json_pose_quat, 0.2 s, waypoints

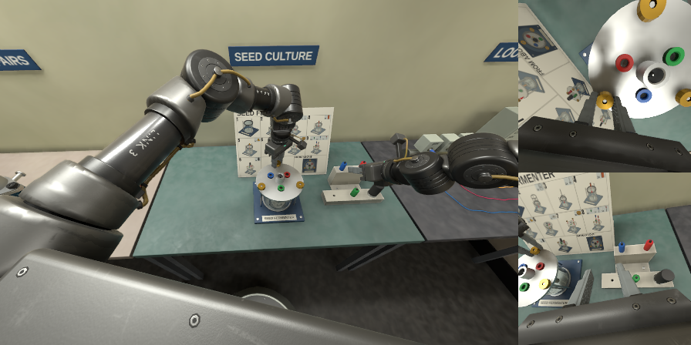R 577 -238 246, 65 28 -70, 40 -92 0, 42. L 625 41 166, 0 0 -100, -84 55 0, 27. Base. Camera 126 16 687, 63 13 -76, 20 -98 0
{"right": {"position": [0.577, -0.238, 0.246], "rotation": [0.079, -0.904, -0.189, -0.376], "gripper": 0.042}, "left": {"position": [0.625, 0.041, 0.166], "rotation": [0.002, -0.477, 0.879, 0.001], "gripper": 0.027}, "base": [0.000, 0.000, 0.000]}

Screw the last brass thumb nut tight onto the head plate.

{"right": {"position": [0.577, -0.239, 0.246], "rotation": [0.079, -0.905, -0.188, -0.372]}, "left": {"position": [0.624, 0.039, 0.167], "rotation": [0.000, -0.720, 0.694, -0.004], "gripper": 0.034}}
